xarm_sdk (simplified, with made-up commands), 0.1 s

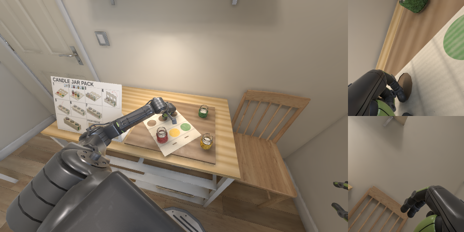R 422 -300 143, 71 27 -65, 61 23 76, 47, tips 15 16 124, 24 77 125, 6 77 125, -10 41 66, -21 39 59. L 519 392 9, 8 37 -92, -99 16 -2, 8, tips 15 -31 106, 18 -64 107, 6 -45 63, -10 -42 56, -22 -42 51. Base. Head 34 44. Camera 88 45 536, 60 41 -69, 57 -82 0
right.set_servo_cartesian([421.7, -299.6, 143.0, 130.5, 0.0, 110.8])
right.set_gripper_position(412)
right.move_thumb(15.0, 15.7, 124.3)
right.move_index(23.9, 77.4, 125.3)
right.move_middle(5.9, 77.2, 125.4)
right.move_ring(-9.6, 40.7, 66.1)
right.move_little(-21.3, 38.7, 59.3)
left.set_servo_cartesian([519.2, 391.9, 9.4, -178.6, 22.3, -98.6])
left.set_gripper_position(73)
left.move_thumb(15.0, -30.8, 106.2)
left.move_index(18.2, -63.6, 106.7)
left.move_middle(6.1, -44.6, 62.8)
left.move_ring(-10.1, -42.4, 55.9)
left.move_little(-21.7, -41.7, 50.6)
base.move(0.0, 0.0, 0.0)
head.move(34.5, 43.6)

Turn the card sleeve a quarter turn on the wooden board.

right.set_servo_cartesian([421.9, -299.3, 143.0, 130.4, 0.0, 110.8])
right.move_thumb(14.5, 16.4, 124.5)
right.move_index(23.8, 77.1, 125.5)
right.move_ring(-9.7, 40.7, 66.3)
right.move_little(-21.0, 38.6, 60.0)
left.set_servo_cartesian([484.2, 395.7, 3.2, -179.6, 22.3, -90.2])
left.set_gripper_position(0)
left.move_thumb(19.1, -36.9, 103.3)
left.move_index(19.0, -57.3, 104.9)
left.move_ring(-10.2, -42.6, 55.7)
left.move_little(-21.3, -41.7, 50.6)
